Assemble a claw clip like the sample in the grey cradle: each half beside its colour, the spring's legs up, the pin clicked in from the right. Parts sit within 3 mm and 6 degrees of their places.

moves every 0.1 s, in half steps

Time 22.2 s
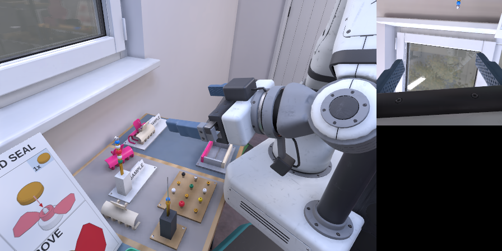C532 R505547338428529563439518423110e576463358

hold
B497500500
B489500500
B478500500
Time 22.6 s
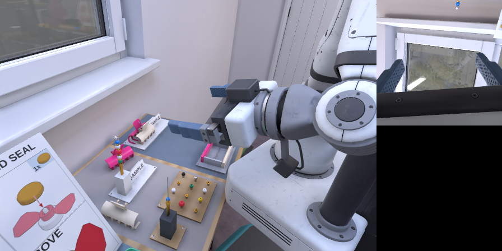C532 R506547336428529563439518423110e577463357

B468500500
B461500499
B456500499
B453500499
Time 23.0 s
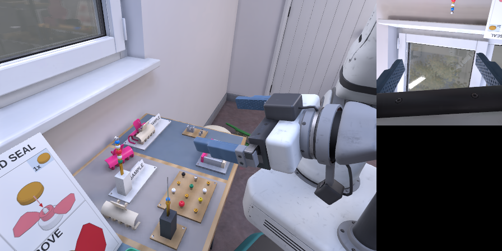C532 R517547324428529563439518423110e587463346

B454500499
B458500499
B465500499
B474500499
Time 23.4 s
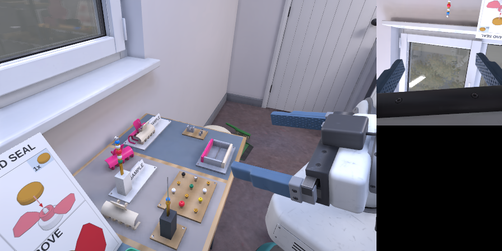C532 R528547312428529563439518423110e598463333

B485500499
hold
hold
hold
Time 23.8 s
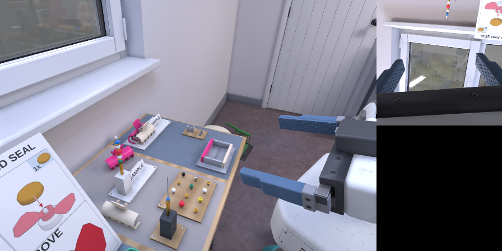C532 R529547310428529563439518423110e600463330

hold
hold
B500500500
R500504500
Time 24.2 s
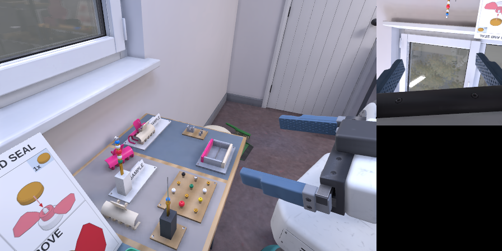C532 R529547310428529563439518423110e600463330

R500516500e500516500
R500532500e500534500
R500548500e499546499
R500556500e495548490
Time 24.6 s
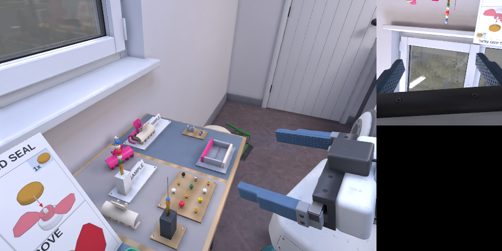C532 R529555310428529563439518423110e600468330

R500552500e497546494
R500546500e499544499
R500540500e501544501
R500542500e501544501
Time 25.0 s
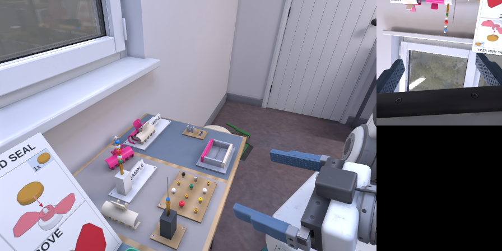C532 R529564310428529563439518423110e599477329

R500542500e501544501
R500542500e501544501
R500532500e505542510
R500518500e506528511
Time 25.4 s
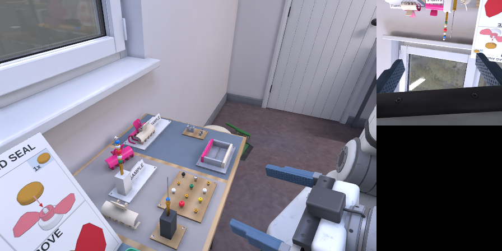C532 R529572310428529563439519423110e600486329

hold
hold
hold
hold
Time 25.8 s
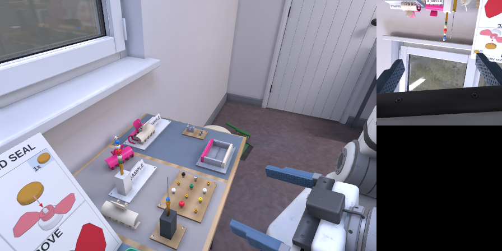C532 R529572310428529563439518423110e600488330

R486498517493502493460
R473496535484502485460
R461494557477502478460
R454496567472502474460
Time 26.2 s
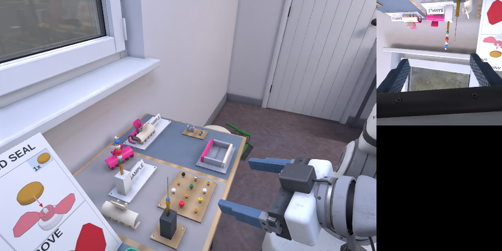C532 R523571318433544560440516421088e604487339

R452498578471500473468
R449500587469498474500
R451506591472496477500
R450512592472498480500
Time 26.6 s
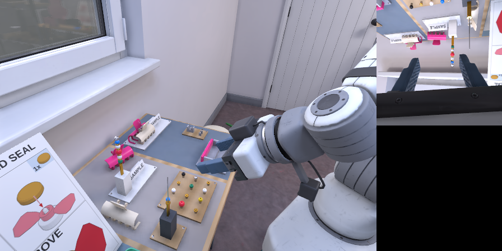C532 R513572336442566548444510418060e615487350

R448520591475498483500
R445524591477498484500
R441530587480498487500
R437534583481498488500
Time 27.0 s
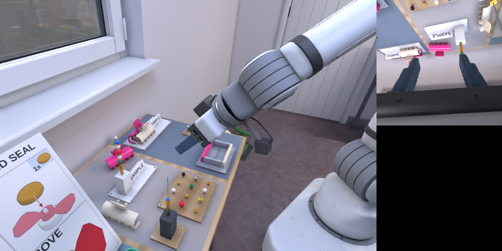C532 R501577354449579535445503416060e614487346

R434540577483498489500
R429542576485500489500
R429544576487500491500
R429546573487500491500
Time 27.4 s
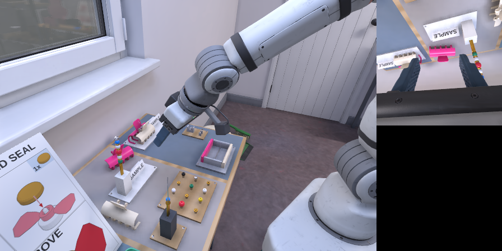C532 R488585370455586526446498416060e596487345

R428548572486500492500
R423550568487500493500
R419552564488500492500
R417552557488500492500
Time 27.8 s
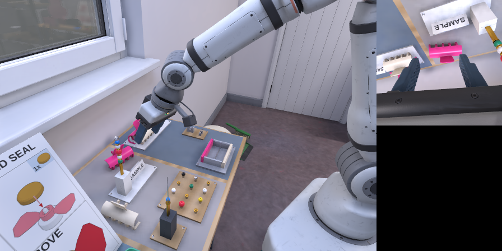C532 R472595384461590518446493416060e574492353

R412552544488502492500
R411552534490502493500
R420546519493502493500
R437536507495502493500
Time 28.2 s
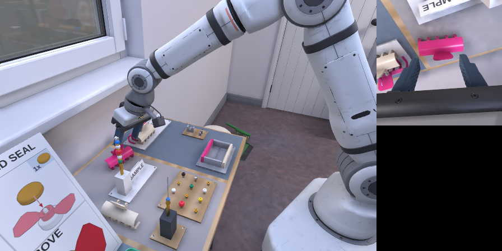C532 R455605390466593512444491418060e554503360

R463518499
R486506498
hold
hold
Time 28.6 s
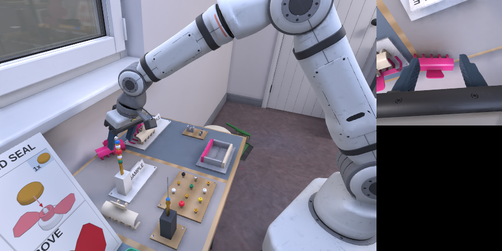C532 R452607390467594512444491418060e549506361

hold
R492494509506504508500
R484488520510508515500
R477490528516512521500
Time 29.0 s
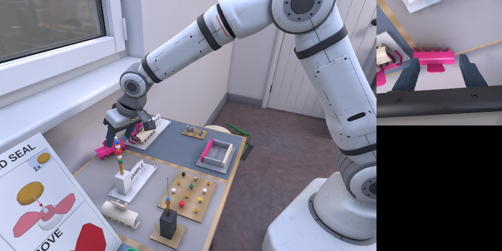C532 R450605393461590518441491419060e550506361

R476496532518512525500
R477502525518512525500
R481504521514510521500
R484508515511508518500
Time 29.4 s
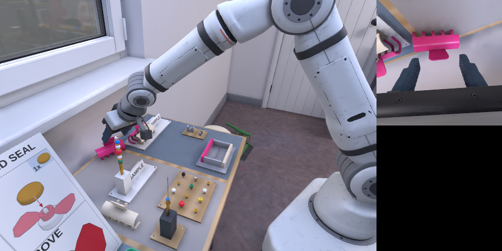C532 R445606398450581531437490423060e550506360

R485510513508506515500
R488510510508506512500
R489506509506504511500
R493502505
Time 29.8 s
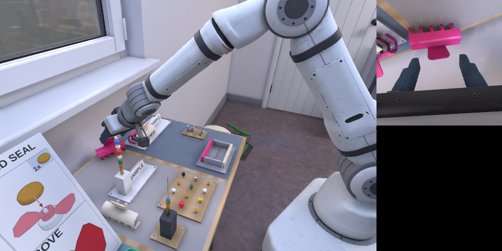C532 R443608400444575536435488425060e548508360

R497500503
hold
hold
R489518509500502500497
R477534516499500501500
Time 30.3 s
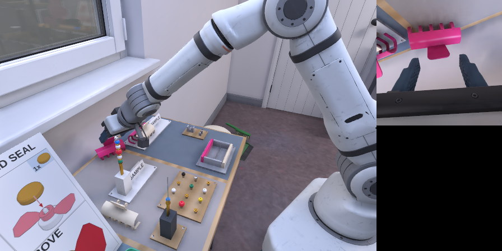C532 R442608400444574537435488425060e546509360

R474538519
R482524513
R489510506
R494508503
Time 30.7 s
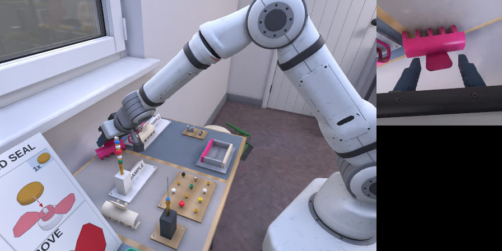C532 R438615403444574536435487425057e541513363

hold
hold
hold
R500498500500500500476
hold
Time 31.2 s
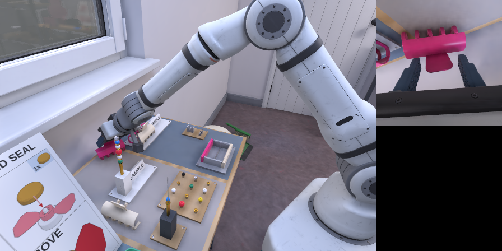C532 R438615403444574536435487425057e541514363

hold
R500500500
hold
hold
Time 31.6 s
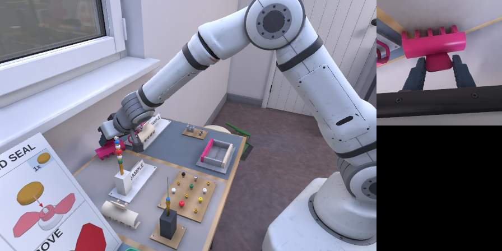C532 R438615403444574536435487425039e541514363

hold
hold
R500500500500500500490
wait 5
R514482491
R528462482
R537450477
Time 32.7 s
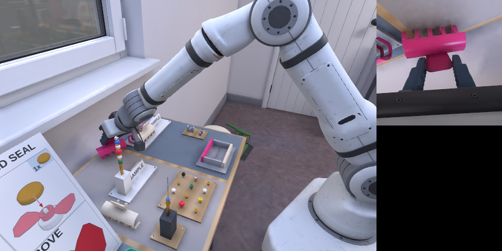C532 R440611402444574536435487425039e544511362

R533458479
R519476488
R508490494
hold
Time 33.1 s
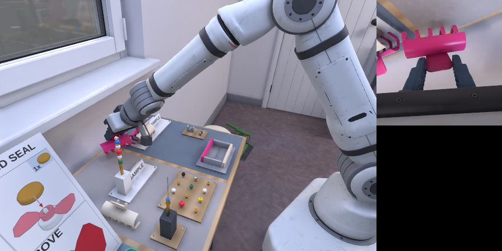C532 R445606399444574536435487425039e550506359

hold
R506496500494510500500
R510492501489520500500
R517488499483528501500
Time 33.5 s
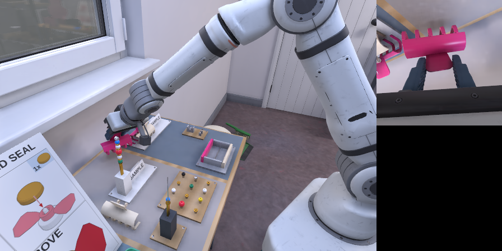C532 R446605399446576537430484430039e550506359

R521486498480530501500
R527484498479534499500
R530484497480534498500
R532484497482536499500
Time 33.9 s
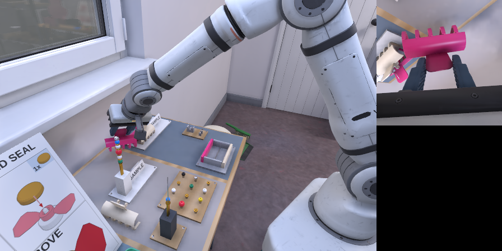C532 R451602399454581537417475450039e553504358

R535482497483536501500
R540480501484538499500
R541476503486538498500
R544476505486538498500
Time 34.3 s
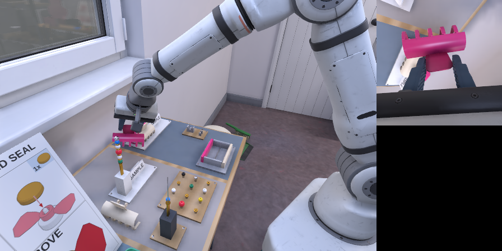C532 R458598398464585538407471477039e557501357

R547476505487538499500
R548476507487538499500
R548476507487538499500
R550478508489538498500
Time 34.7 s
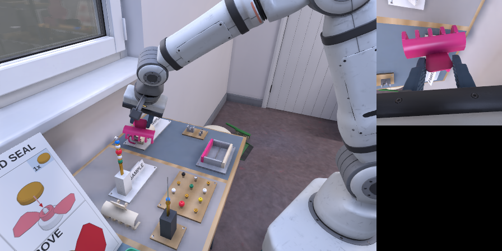C532 R468593400474589538405470505039e563498356

R551480509491538497500
R551484509491538497500
R553488508491538497500
R553490508491540497500
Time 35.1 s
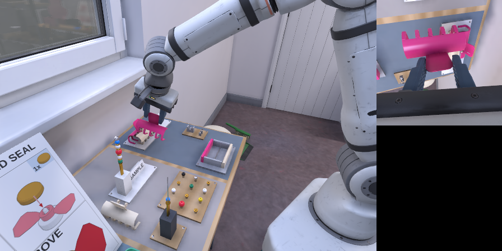C532 R479590401485592537409473532039e568495356

R554492506493540496500
R551496507493540496500
R551498507494538495500
R553500505495540493500
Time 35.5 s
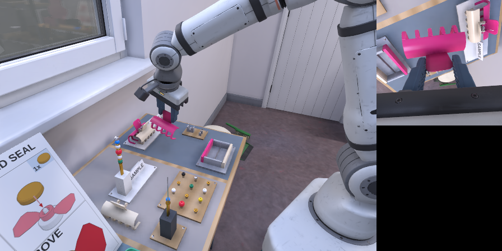C532 R489589403498594534421477557039e571494357

R554502504497540494500
R552504502497540494500
R551504504498538493500
R550506502498538490500
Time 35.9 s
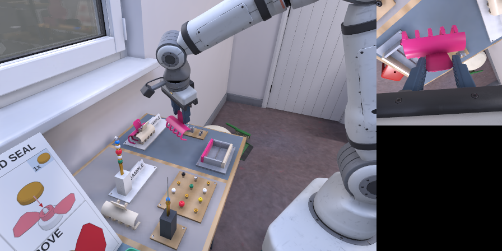C532 R500590403511594531440481578039e573494357

R551510501498538490500
R551512501498540490500
R548512501498538487500
R545512501499538486500
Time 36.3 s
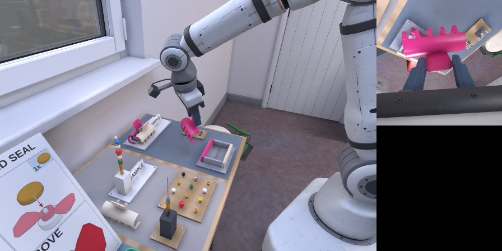C532 R510592404525594525462486591039e572494359

R544512500499538486500
R542512498498538485500
R540512499499536483500
R537512499499534480500
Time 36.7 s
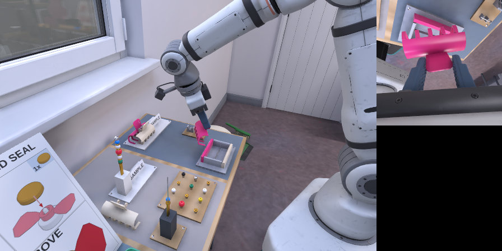C532 R519595404540590515486490598039e569496362

R537512496499534480500
R535512497499536480500
R532512497499536480500
R531512496501534479500
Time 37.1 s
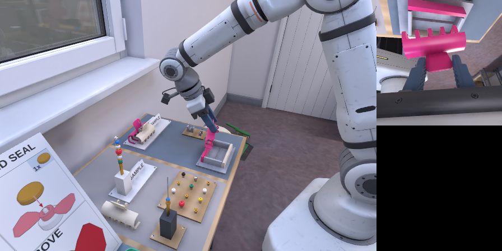C532 R526597403554584503509491599039e564499366

R528514496501532479500
R524518495499526480500
R517522497499520486500
R510516498500512492500
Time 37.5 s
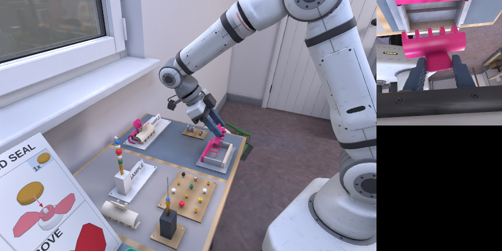C532 R531601402564576491527488596039e559503371

hold
hold
hold
R492502512501498501500
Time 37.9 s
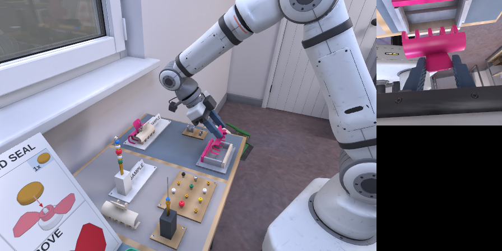C532 R531602402565575490529488595039e559503372

R484508523500498503500
R484518520500498503500
R489526509
R493530502
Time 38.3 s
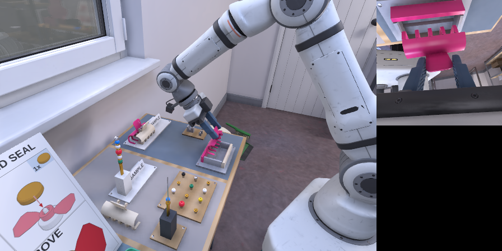C532 R528606405564576491528488595039e556506374

R494528500
R497524497
R496520496
R497518497
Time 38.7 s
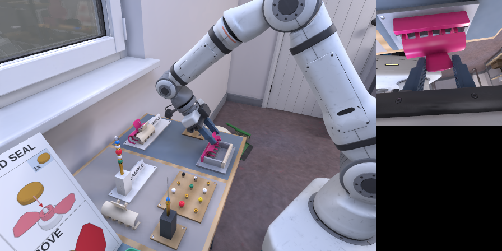C532 R527611405564576491528488595039e553508375

R500514500
R501512501
R501508501
R500506500
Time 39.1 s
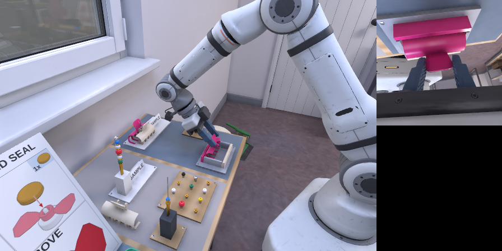C532 R528613405564576491528488595039e552509376

hold
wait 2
R501498501500500500515
hold
hold
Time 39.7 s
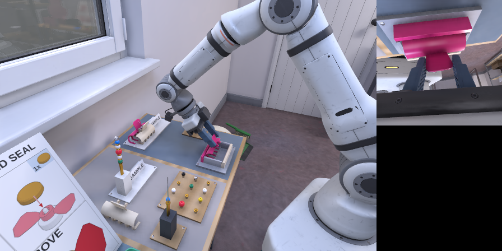C532 R528613405564576491528488595039e552509376

R500500500
hold
hold
R497496500
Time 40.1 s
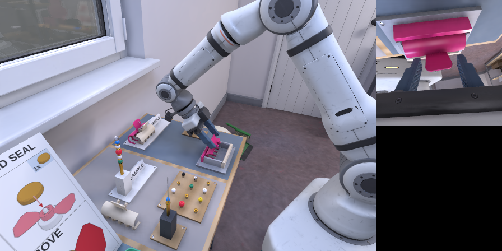C532 R528613405564576491528488595054e552509376

R482476502
R462458503501502501500
R450454489506510511500
R451464474509520519506
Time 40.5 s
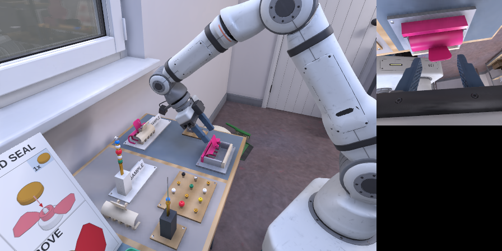C532 R521607405562578490530487594054e552508374

R458474463512524525500
R463484460512526525500
R464490456512528525500
R466490455511528526500
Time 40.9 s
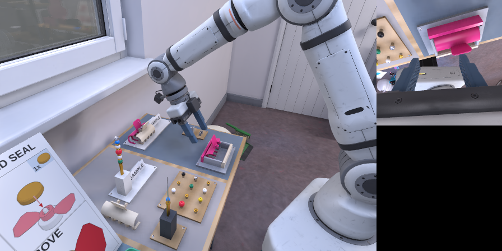C532 R513603397546588488549486586060e558503369

R464490453511528524500
R463490449511530524500
R460492446511532521500
R460490443511532521500
